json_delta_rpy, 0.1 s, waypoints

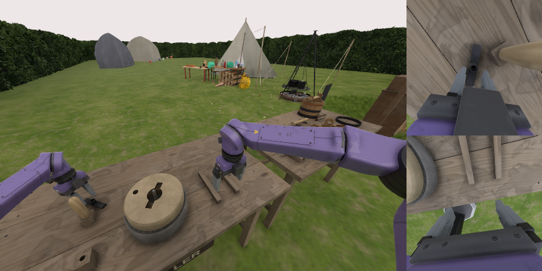R 478 -109 194, 1 0 -100, 43 -90 0, 94. L 527 507 49, -8 -26 -96, -96 30 0, 37. Base. Camera 140 -3 614, 85 -3 -53, -4 -100 0

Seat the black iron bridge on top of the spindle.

{"right": {"position": {"x": -0.5, "y": -0.2, "z": 0.2}, "rotation": {"roll": 0.1, "pitch": 0.2, "yaw": 0.0}}, "left": {"position": {"x": -0.4, "y": -12.0, "z": -30.0}, "rotation": {"roll": -2.8, "pitch": 0.7, "yaw": 0.3}}}
